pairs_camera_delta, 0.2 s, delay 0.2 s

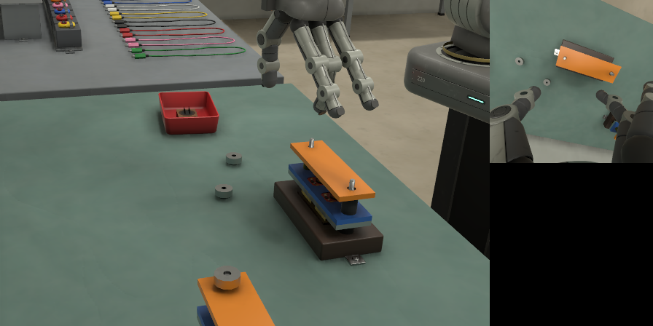R 76 -112 1021, -3 91 42, 55 37 -75, 104, tips 0 -70 176, 30 124 157, 0 58 178, -30 125 157. Camera 552, 5 -90 -43

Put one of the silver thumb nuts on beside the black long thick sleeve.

position x=-39 y=-10 z=+16 rotation rx=-1.8 ry=+43.0 rz=+21.2 grip=-30 thumb thumb_x=+0 thumb_y=+14 thumb_z=+0 index index_x=+0 index_y=+0 index_z=+0 middle middle_x=+0 middle_y=-19 middle_z=+0 ring ring_x=+0 ring_y=+0 ring_z=+0
